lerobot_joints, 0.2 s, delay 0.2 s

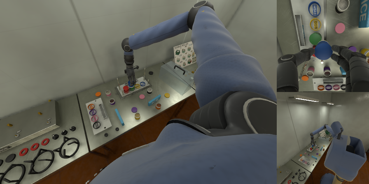R joints 99 46 -120 103 -65 1 -28, 739 -321 188, -1 1 -100, -99 10 1, 49, tips 0 -36 176, 15 35 178, -15 36 178. Torso joints 929. Base. Head -30 52. Camera 123 -46 887, 53 -31 -79, -50 -86 0
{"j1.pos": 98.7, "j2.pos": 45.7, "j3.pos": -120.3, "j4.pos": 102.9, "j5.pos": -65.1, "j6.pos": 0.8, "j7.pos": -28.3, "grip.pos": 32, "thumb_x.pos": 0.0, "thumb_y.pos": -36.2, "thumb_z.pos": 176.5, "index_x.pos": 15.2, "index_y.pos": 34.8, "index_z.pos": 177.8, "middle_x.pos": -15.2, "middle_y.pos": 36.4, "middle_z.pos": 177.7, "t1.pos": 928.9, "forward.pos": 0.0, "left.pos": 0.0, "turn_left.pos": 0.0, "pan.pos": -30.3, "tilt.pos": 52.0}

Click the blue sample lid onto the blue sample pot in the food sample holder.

{"j1.pos": 98.2, "j2.pos": 51.1, "j3.pos": -122.7, "j4.pos": 97.6, "j5.pos": -63.5, "j6.pos": 1.6, "j7.pos": -41.5, "grip.pos": 23, "thumb_x.pos": 0.0, "thumb_y.pos": -21.8, "thumb_z.pos": 173.2, "index_x.pos": 15.2, "index_y.pos": 24.1, "index_z.pos": 175.7, "middle_x.pos": -15.2, "middle_y.pos": 24.7, "middle_z.pos": 175.0, "t1.pos": 931.9, "forward.pos": -0.1, "left.pos": 0.0, "turn_left.pos": 0.0, "pan.pos": -30.2, "tilt.pos": 52.0}
